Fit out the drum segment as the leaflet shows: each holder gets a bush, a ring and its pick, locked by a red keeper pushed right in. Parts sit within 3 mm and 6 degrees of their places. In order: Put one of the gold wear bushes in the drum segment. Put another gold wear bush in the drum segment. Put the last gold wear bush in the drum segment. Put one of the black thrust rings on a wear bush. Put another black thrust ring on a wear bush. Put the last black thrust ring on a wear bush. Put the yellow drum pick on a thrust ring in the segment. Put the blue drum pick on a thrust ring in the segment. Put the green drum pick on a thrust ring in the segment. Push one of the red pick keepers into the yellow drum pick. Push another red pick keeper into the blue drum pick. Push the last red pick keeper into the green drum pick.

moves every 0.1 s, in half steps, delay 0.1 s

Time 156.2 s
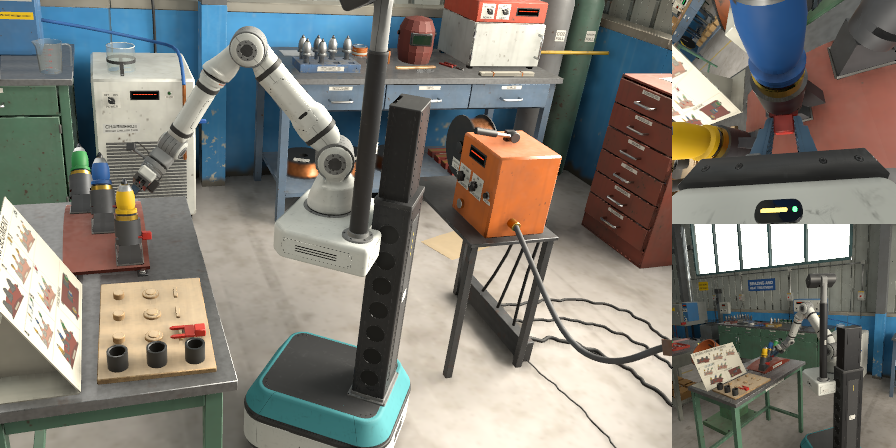C527 R362725695446563445475550583027e448612728

R496500500
R492498498
R495498499501500502500
R497498499
hold
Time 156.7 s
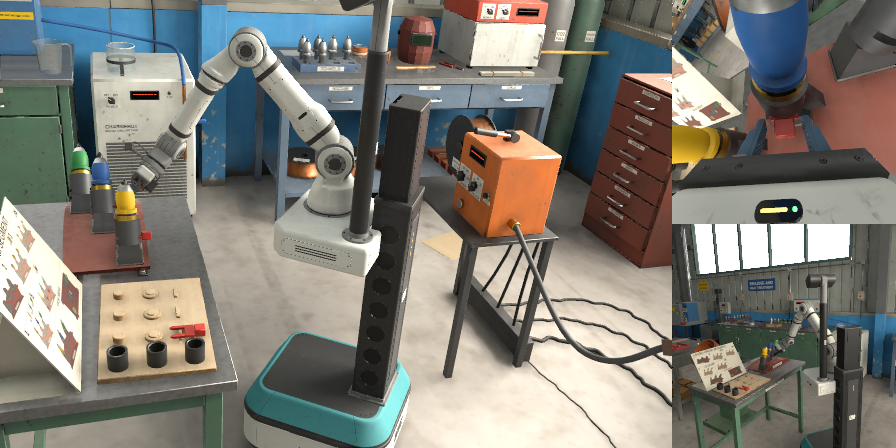C527 R361725695445563445475550583050e448612728

R500500500
hold
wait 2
R518492510
R538484517501502497500
R563480509505506492500
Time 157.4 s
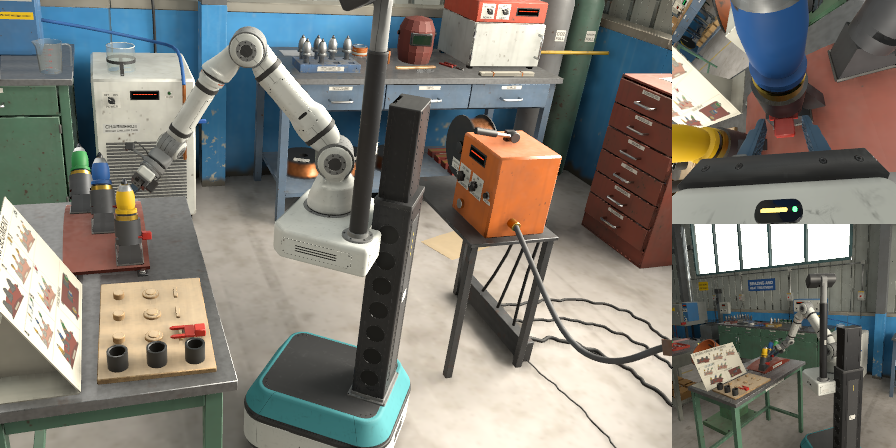C527 R362725695445563445475550583050e449612728

R580484490511508487500
R585496459515506482500
R582506435515500482500
R576512420516496484500
R574512417516494488500
